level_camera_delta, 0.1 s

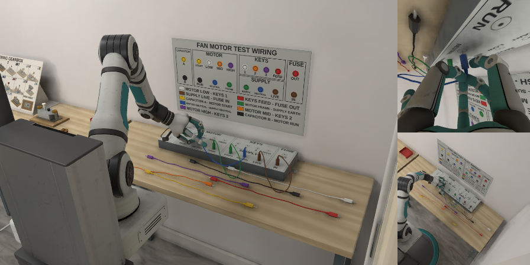R -22 721 1347, 80 59 10, 47 -73 49, 0, tips 0 -4 133, 29 -9 146, 6 5 133, -5 5 133, -110 -36 130. Base. Camera 814, -2 46 89, 100 5 0

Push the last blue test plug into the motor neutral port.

R500510498500500500506t500516484i500500500m488488485r511486485l498499499 B500500500
